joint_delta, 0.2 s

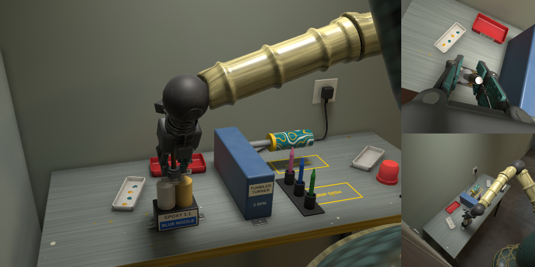R joints 125 28 68 117 84 73 -86, 708 -1 163, 52 -5 -86, -10 -100 -1, 31. Torso joints 490. Camera -46 263 613, 83 -37 -43, -41 -91 -1

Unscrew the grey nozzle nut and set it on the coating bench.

R478554518512507408254491
